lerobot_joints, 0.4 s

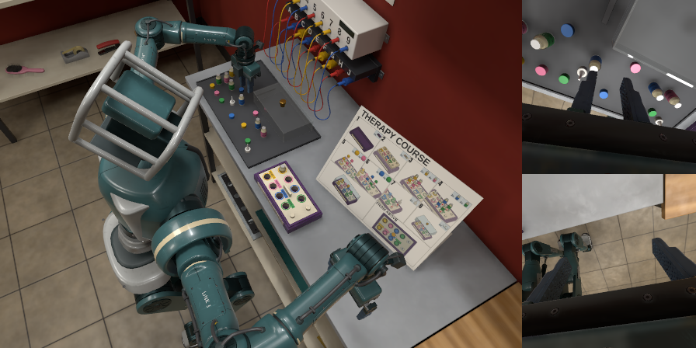R joints 18 118 -8 109 119 -92 13, 321 -453 1048, 0 0 -100, 0 -100 0, 110. L joints 113 66 -115 96 -81 85 -138, 459 377 910, 0 -1 -100, 24 -97 1, 33. Torso joints 320. Base. Camera 20 -622 1937, 25 50 -83, 89 -45 0
{"right_j1.pos": 17.9, "right_j2.pos": 117.6, "right_j3.pos": -7.6, "right_j4.pos": 109.1, "right_j5.pos": 118.7, "right_j6.pos": -92.2, "right_j7.pos": 13.4, "right_grip.pos": 100, "left_j1.pos": 112.6, "left_j2.pos": 65.5, "left_j3.pos": -115.1, "left_j4.pos": 96.4, "left_j5.pos": -80.8, "left_j6.pos": 84.7, "left_j7.pos": -138.0, "left_grip.pos": 30, "t1.pos": 319.5, "forward.pos": 0.0, "left.pos": 0.0, "turn_left.pos": 0.0}

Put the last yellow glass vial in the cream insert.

{"right_j1.pos": 17.9, "right_j2.pos": 117.5, "right_j3.pos": -7.6, "right_j4.pos": 109.1, "right_j5.pos": 118.6, "right_j6.pos": -92.2, "right_j7.pos": 13.5, "right_grip.pos": 100, "left_j1.pos": 110.2, "left_j2.pos": 69.4, "left_j3.pos": -115.1, "left_j4.pos": 81.4, "left_j5.pos": -81.9, "left_j6.pos": 85.1, "left_j7.pos": -152.7, "left_grip.pos": 30, "t1.pos": 320.0, "forward.pos": 0.0, "left.pos": 0.1, "turn_left.pos": 0.0}
